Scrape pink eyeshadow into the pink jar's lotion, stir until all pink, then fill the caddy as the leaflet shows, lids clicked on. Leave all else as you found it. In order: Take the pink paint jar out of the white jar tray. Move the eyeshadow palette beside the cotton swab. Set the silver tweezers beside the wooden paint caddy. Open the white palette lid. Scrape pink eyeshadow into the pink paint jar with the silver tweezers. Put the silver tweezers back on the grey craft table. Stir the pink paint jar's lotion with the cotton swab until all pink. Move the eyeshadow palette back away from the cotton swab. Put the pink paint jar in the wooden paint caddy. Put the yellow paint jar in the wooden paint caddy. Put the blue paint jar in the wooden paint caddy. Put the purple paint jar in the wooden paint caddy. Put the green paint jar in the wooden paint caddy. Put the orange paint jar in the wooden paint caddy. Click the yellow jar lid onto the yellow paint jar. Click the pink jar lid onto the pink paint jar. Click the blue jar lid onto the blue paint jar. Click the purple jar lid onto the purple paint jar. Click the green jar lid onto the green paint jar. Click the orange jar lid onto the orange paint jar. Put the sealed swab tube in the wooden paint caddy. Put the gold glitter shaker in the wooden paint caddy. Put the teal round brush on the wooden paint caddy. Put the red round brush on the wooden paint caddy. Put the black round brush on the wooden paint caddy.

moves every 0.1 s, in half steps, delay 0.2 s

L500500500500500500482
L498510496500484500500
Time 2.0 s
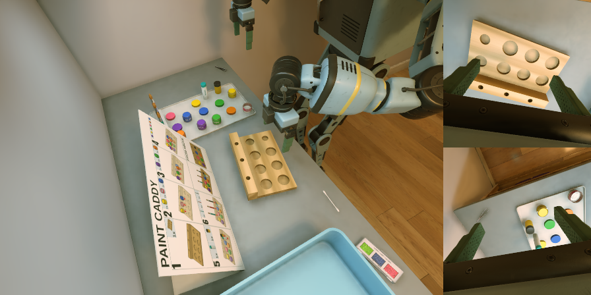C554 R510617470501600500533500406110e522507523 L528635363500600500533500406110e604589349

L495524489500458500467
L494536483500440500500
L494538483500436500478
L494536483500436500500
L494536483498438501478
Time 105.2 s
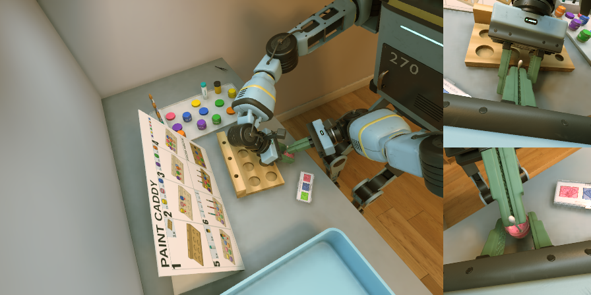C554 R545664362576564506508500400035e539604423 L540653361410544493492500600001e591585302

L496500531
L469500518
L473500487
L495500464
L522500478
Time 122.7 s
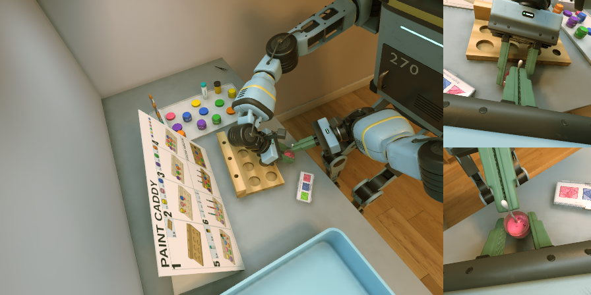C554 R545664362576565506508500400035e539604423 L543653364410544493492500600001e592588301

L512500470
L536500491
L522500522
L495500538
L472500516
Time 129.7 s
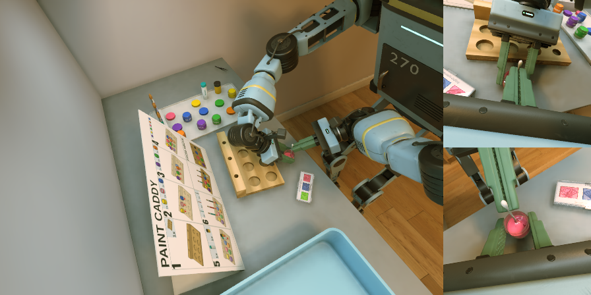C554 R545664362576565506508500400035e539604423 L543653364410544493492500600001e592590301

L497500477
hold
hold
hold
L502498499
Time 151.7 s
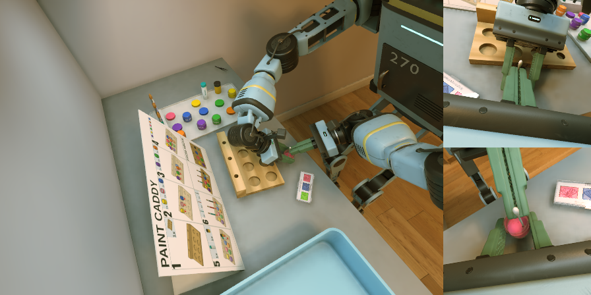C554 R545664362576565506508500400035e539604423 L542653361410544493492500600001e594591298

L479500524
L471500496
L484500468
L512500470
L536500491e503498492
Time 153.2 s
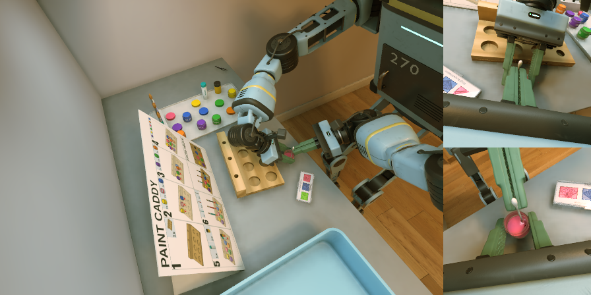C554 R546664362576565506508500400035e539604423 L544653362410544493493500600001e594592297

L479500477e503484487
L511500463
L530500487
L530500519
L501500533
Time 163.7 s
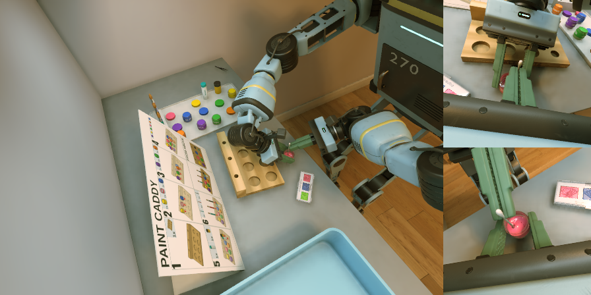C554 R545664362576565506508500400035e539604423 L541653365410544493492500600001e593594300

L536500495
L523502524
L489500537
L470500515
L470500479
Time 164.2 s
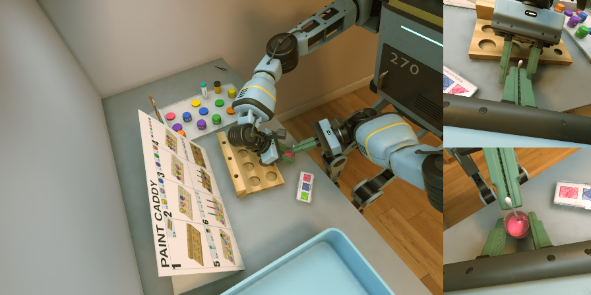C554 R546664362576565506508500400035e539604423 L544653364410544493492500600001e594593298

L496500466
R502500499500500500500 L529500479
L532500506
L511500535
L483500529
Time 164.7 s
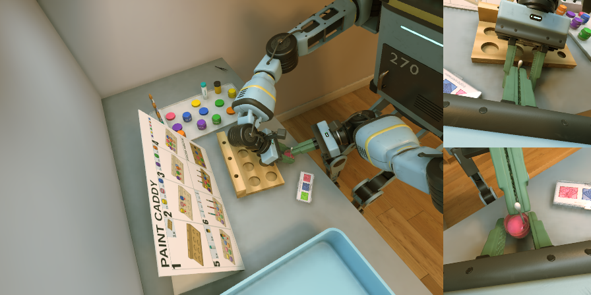C554 R546664362576564506508500400035e539604423 L544653360410544493492500600001e595593296

L463500498e495488507
L479500475
L514500466
L532500488
L527500522
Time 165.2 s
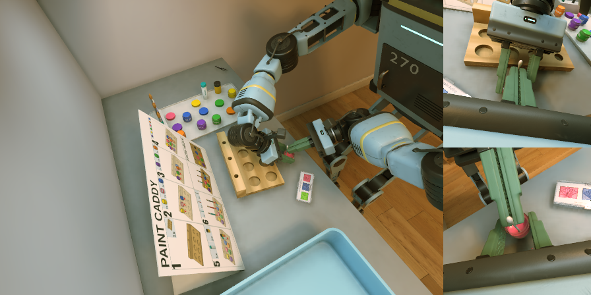C554 R546664362576564506508500400035e539604423 L540653362410544493492500600001e594592298

L498500532
R498500501 L467500519
L470500490
L495500464
L521500474
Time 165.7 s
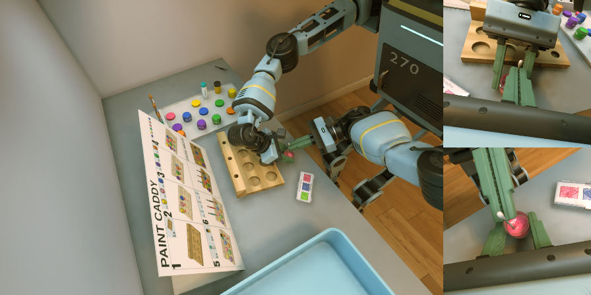C554 R545664362576564506508500400035e539604423 L540653365410544493492500600001e594594300

L536500504
L518500527
L483500533e483502533
L469500509
L474500475
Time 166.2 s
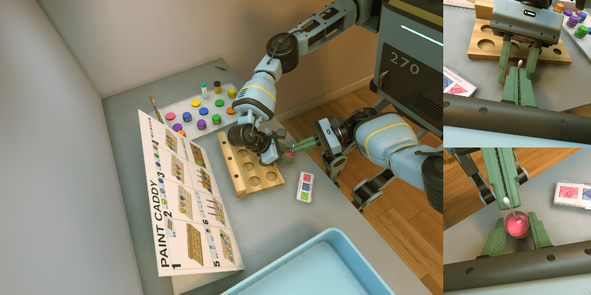C554 R546664362576565506508500400035e539604423 L544653364410544493492500600001e595594298

L503500465
L534500483
L530500514
L503500537
L483500524
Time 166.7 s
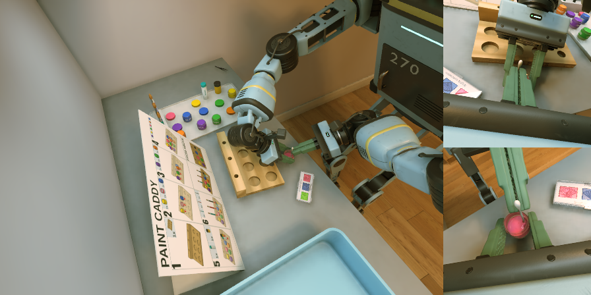C554 R546664362576564506508500400035e539604423 L544653361410544493493500600001e595593296

L476500492
L481500480
hold
L499500498
hold
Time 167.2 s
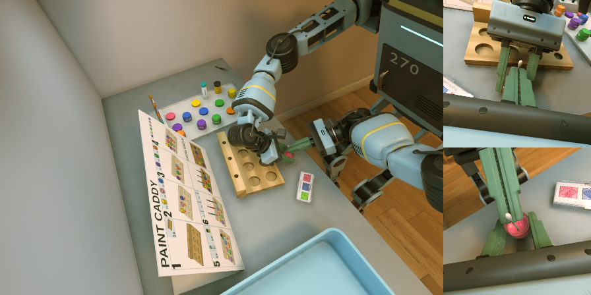C554 R545664362576565506508500400035e539604423 L540653362410544493492500600001e594593298

hold
hold
hold
hold
hold
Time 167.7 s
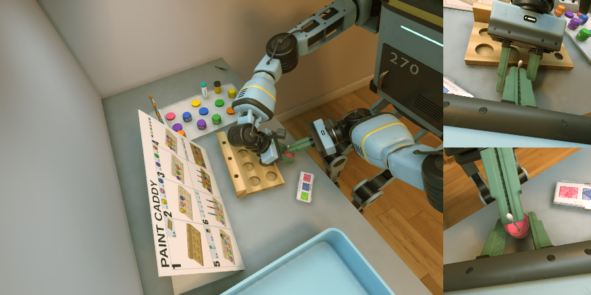C554 R545664362576564506508500400035e539604423 L540653362410544493492500600001e594593298

hold
hold
hold
hold
L511500490
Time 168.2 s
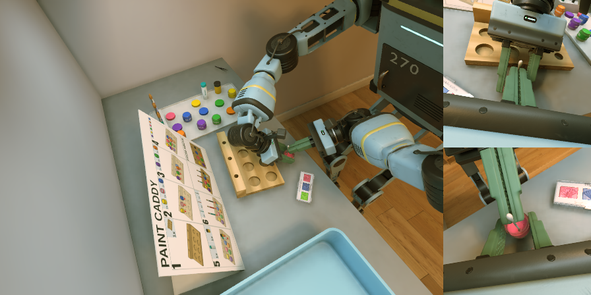C554 R545664362576564506508500400035e539604423 L540653362410544493492500600001e594593298

L521500485
L522500504
L514500529e488506526
L486500525
L463500503
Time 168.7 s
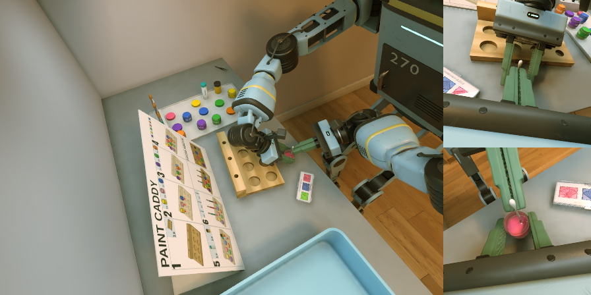C554 R546664362576565506508500400035e539604423 L544653362410544493492500600001e595594296

L479500477
L509500464
L530500487
L530500519
L502502530
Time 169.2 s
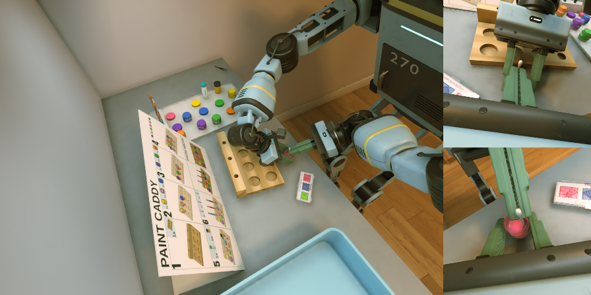C554 R545664362576564506508500400035e539604423 L542653360410544493492500600001e595593296

L471500523
L470500493
L487500466
L518500473e509490478
L538500499
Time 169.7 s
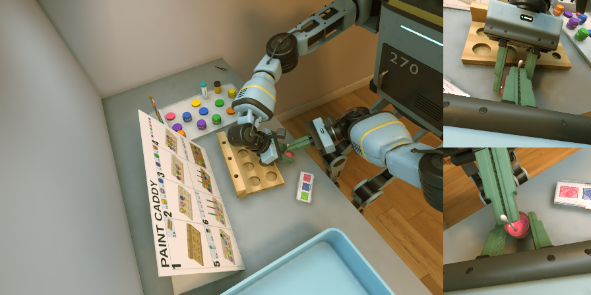C554 R545664362576564506508500400035e539604423 L540653363410544493492500600001e594594299

L517500525
L488500535
L471500510
L471500479
L500500469
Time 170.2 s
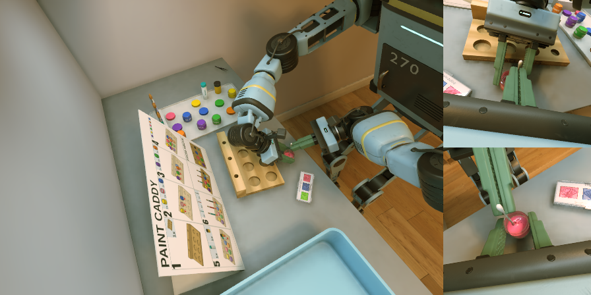C554 R545664362576564506508500400035e539604423 L542653365410544493492500600001e594594299

L529500479
L530500510
L509500536
L479500526
L463500498e494488505
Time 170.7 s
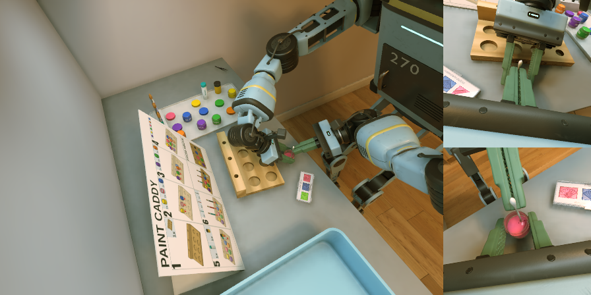C554 R546664362576565506508500400035e539604423 L544653363410544493493500600001e595594296

L484500472
L516500465
L531500491
L526500525
L496500533
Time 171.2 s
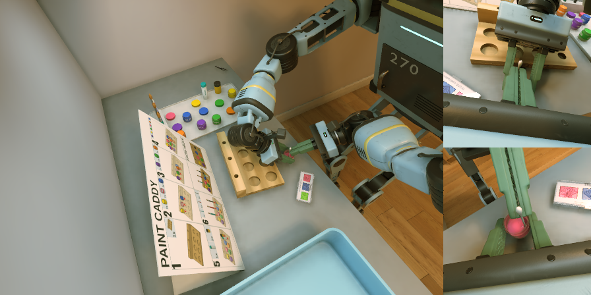C554 R545664362576564506508500400035e539604423 L542653360410544493492500600001e595593296

L467500519
L473500487
L495500464
L521500476
L537500506e499502503
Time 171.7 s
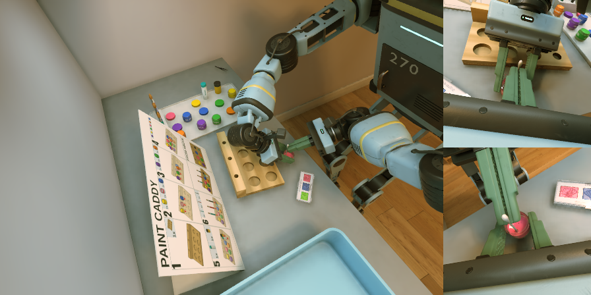C554 R545664362576564506508500400035e539604423 L540653362410544493492500600001e594594299

L514500529
L480500532
L468502503
L478500473
L506500468
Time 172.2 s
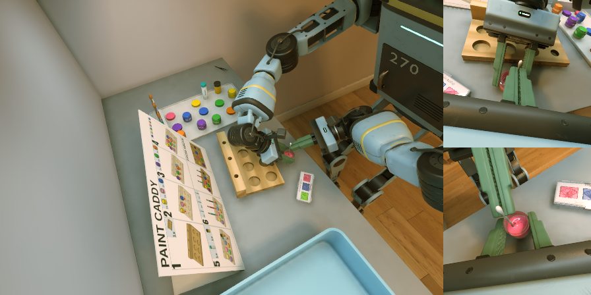C554 R545664362576564506508500400035e539604423 L542653365410544493492500600001e594594300

L533500486
L527500518
L503500537
L476500519
L464500491
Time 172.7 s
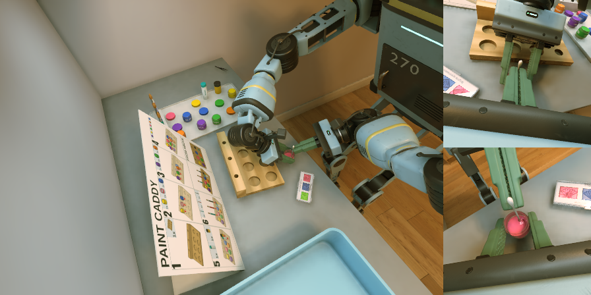C554 R546664362576565506508500400035e539604423 L544653363410544493493500600001e595594297

L488500477
L518500478
L519500488
L507500496
hold
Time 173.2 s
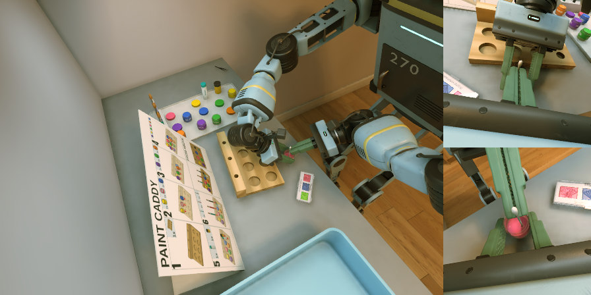C554 R545664362576564506508500400035e539604423 L542653361410544493492500600001e595594296

hold
hold
L499484507e493486508
R500500500500500500515 L498468514
L496456511
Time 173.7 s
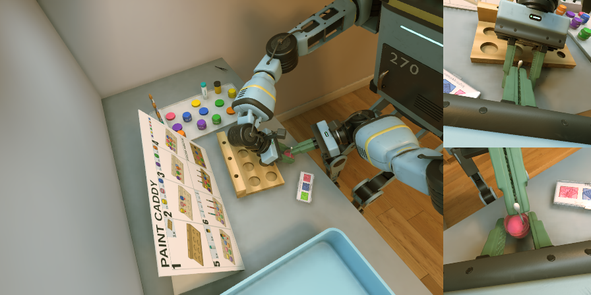C554 R545664362576564506508500400035e539604423 L543653361410544493492500600001e596594296

L502452504
L519454502
L532466502
L525480501
hold
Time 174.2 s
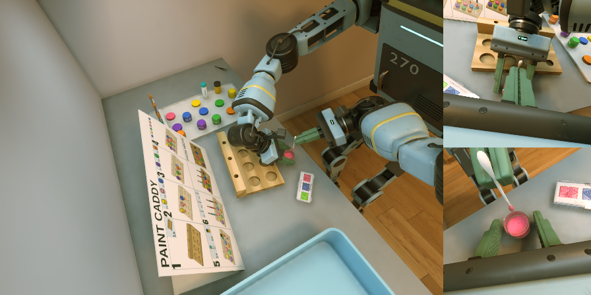C554 R545664362576564506508500400050e539604423 L545641363410544493493500600001e594587296

hold
hold
R500466500 L508510480502480486500
R501436506 L516520461505458470500
R504440538 L520522454508452467500
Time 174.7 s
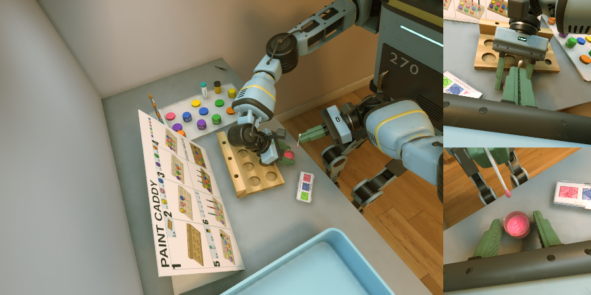C554 R546663362576564506508500400050e539604423 L547640362411545491490500600001e595586295

R507460572 L521522453510452466500
R509468589 L522520455515450468500
R510470591 L523520457518450469500e509516491
R509470589 L523520457520452472500e505490488
R509470589 L522518460522452473500e504470485
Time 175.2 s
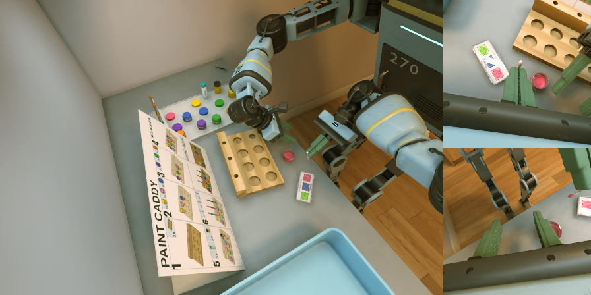C554 R547650378576565506508500400050e533597442 L553646350441572463447499585001e596593295

R509472589 L521518462526450476500e512486476
R509474585 L522518464527450478500
R505482551 L523518466529452481500
R502494517 L521518467532452484500
R500500500 L519518466533452486500
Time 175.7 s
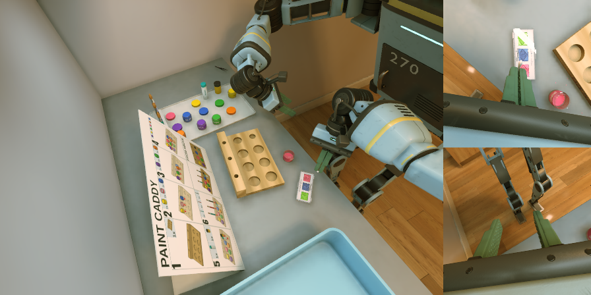C554 R549643401576565506507500400050e533593468 L559651339478590464415500552001e600591289

L517518467532452488500
L516516470532452493500
L517514471534452496500
L514514470536452500500
L512514470535452503500
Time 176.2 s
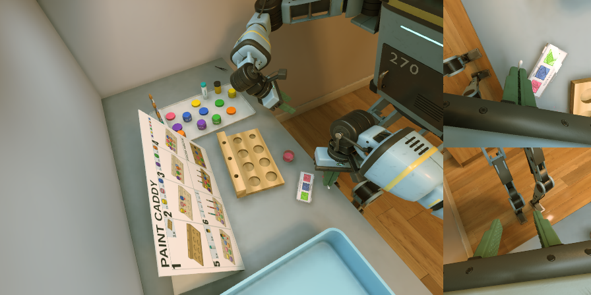C554 R550642402576565506508500400050e534592470 L564656331499599490400500508001e612599277

L510514470535450507500
L510514470534454510500
L510520470532474511500
L506526472530492510500
L503526483517498507500
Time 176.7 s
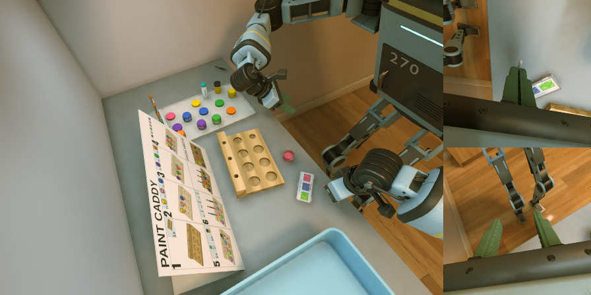C554 R550642402576564506508500400050e534592470 L567659322492597522406500465001e632605266

L502524495
L500520500
L501514502
L500510500
L500506500
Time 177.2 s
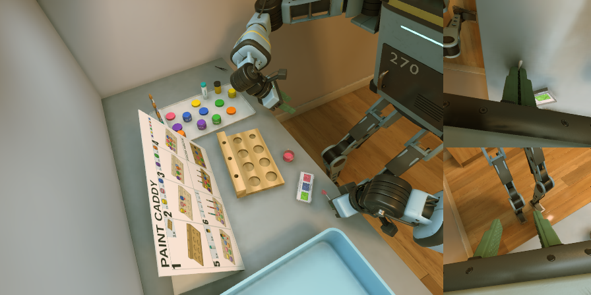C554 R550642402576564506508500400050e534592470 L568666319487594532407500463001e642609263

hold
hold
L500504500500500500529
L500502500
hold
